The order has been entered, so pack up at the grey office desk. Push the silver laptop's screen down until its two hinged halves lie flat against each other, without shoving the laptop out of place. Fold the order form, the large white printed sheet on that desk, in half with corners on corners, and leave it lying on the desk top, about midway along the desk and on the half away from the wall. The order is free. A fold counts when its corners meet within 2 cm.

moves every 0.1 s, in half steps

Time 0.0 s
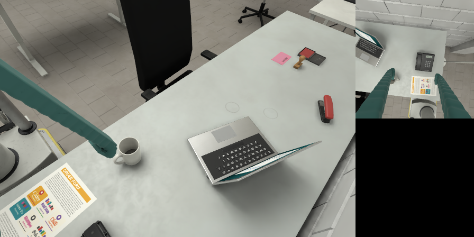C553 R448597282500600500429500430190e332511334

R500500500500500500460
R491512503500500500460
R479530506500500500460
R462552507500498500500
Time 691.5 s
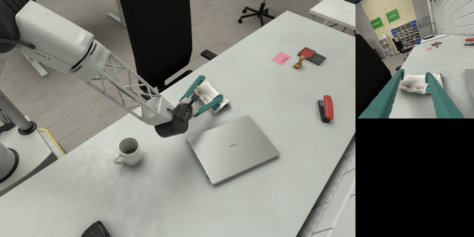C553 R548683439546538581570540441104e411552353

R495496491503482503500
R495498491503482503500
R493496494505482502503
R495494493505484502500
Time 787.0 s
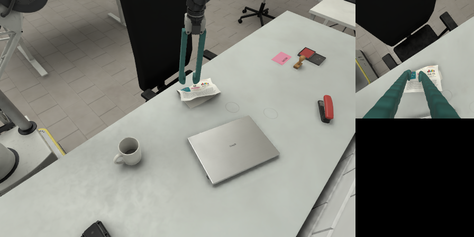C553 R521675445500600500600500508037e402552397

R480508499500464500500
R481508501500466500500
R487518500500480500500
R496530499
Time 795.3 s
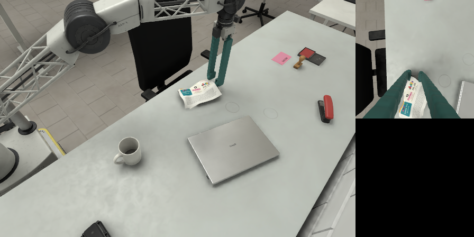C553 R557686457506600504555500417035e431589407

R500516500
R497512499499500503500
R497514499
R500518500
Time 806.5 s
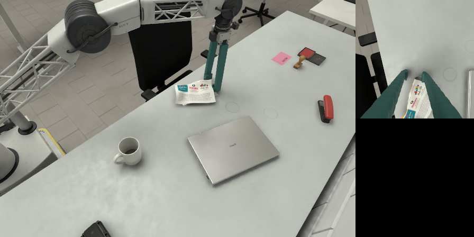C553 R554693458503600502538500408067e431590409

hold
hold
hold
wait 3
R501506497
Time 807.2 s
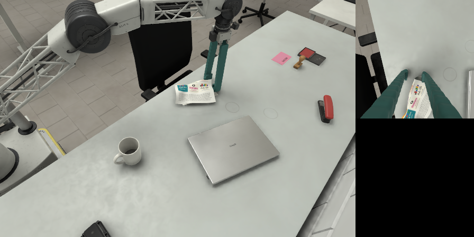C553 R554692458503600502538500408067e431590409

R501500497
R503494497
R504488499504498499500
R504484499
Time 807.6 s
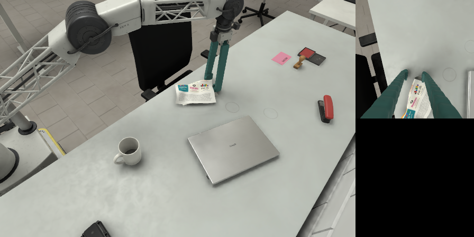C553 R555692458503600503539501408067e431589408

R504482499503498497500
R504486499
R504482499501500497503
R503478497502498495503
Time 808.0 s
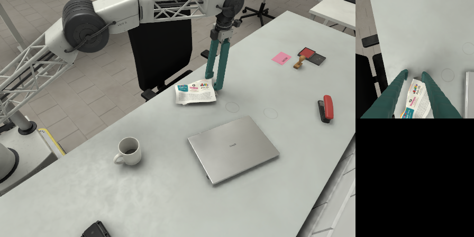C553 R555689458505600504540502408067e430587407

R501468491502498495503
R500462487502496495503
R502466489502496495500
R500466489502496495500
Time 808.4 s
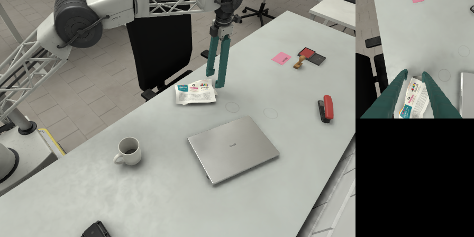C553 R556682456508599506542502409070e427581404

R500466489
R500478494501498497500
hold
hold
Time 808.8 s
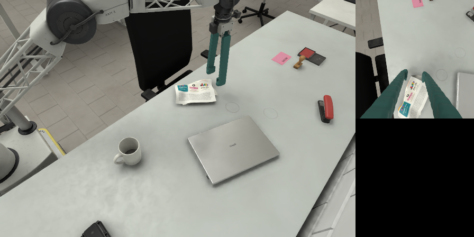C553 R556677455510599507543502410070e424577402

hold
hold
hold
hold
R500500494508500504495
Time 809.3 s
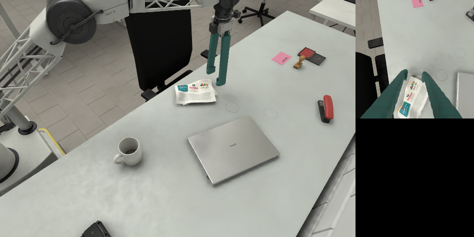C553 R556678455510599507543502410070e424577402

R498500488514500510490
R498500484519500512500
R498502488522498513486
R497498486524498513500
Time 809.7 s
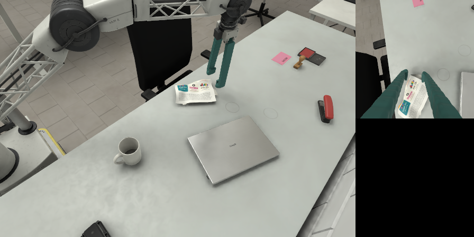C553 R556678452503598518543515411063e429580395

R497502486524498513491
R500506487524498513500
R501510491524498513500
R501514491524496514500
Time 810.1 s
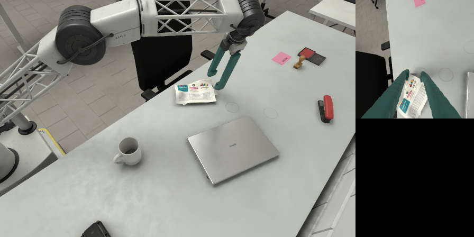C553 R555679450496595532542530415054e435585386

R500510494524496514500
R502516493524494514500
R500514494524494513500
R498516494521496511500
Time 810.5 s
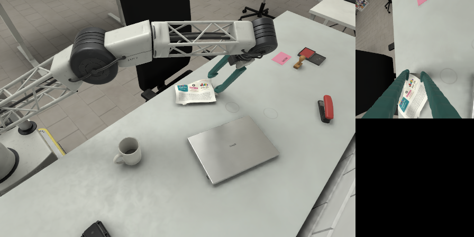C553 R556682449486587548541549423054e444597378

R497516497517498511500
R497516497514498510500
R497518499509498507500
R497510499498500501500
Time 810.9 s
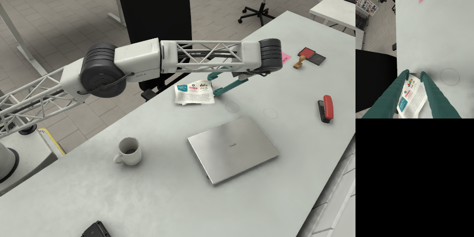C553 R555686448480581555539558429054e449605373

R496508501487500494500
R496506506482500492500
R498506505480500492503
R498504505480502492500
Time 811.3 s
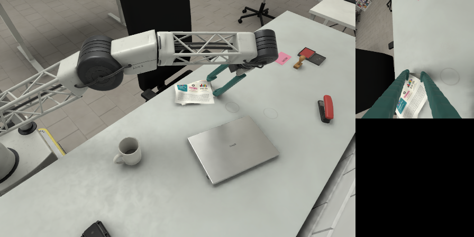C553 R555687449483586548541551424054e446600378

R497504503482502492506
R498502505483500494500
R498502505483500494505
R498506505483500494500
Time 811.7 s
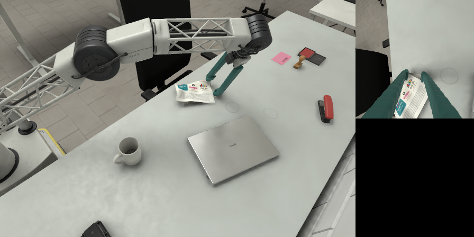C553 R555688450487592538542540419062e442596385

R496504506483500494500
R499508503483500494500
R499504503485500493504
R498504505485500493500
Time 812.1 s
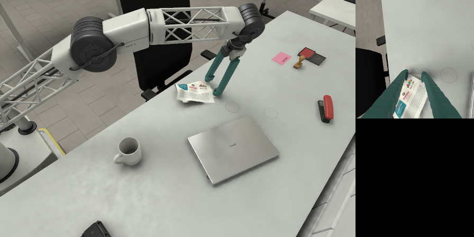C553 R554689451491596526544527414066e439593391

R497506503483500494500
R497506503483500494500
R497506503485500493500
R499506503485500493500
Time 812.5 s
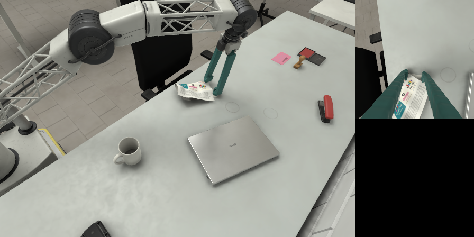C553 R554691452495599515545516412066e436591397

R499506503483500494503
R499508503483500494500
R498506501485500493500
R498504501490500495500
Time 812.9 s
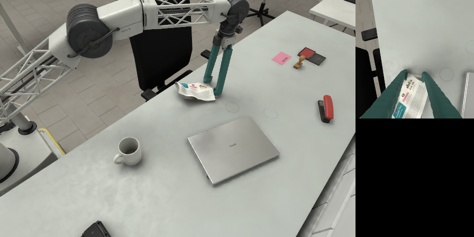C553 R553692452500600504545504411069e433590404

hold
hold
hold
hold
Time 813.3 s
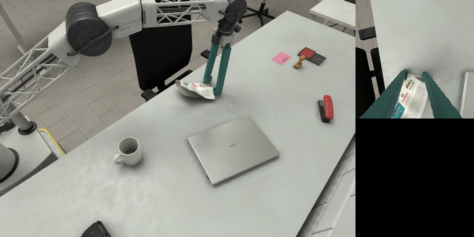C553 R553692452500600502545502411069e432590405

hold
hold
hold
hold
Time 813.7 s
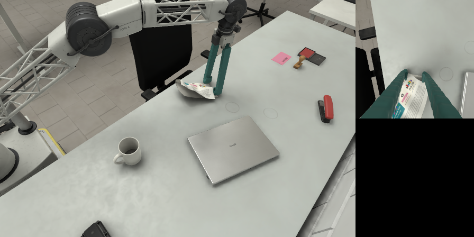C553 R553692452500600502545501411069e432590405

hold
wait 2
R500506500499500498500
R500510500
R500514500
